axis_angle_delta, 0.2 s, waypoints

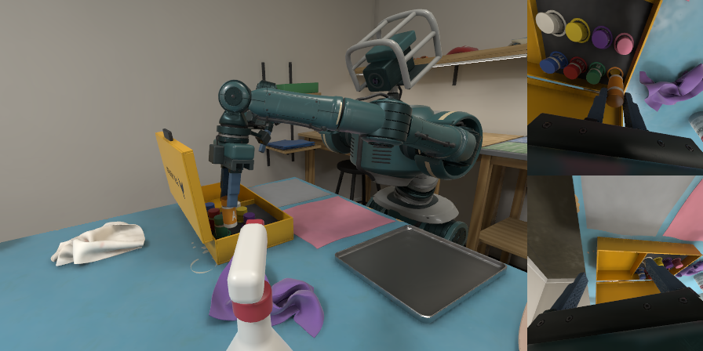R 466 -185 167, 46 21 -86, -43 90 0, 100. L 646 138 129, 18 2 -98, -9 100 0, 27. Base. Camera 792 669 338, -38 -88 -29, -91 41 -6

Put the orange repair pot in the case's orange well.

right position: 0.0 0.0 0.0
left position: 0.6 -0.2 -1.8; rotation: -0.06 -0.21 -0.98 1.0; gripper: 2.2
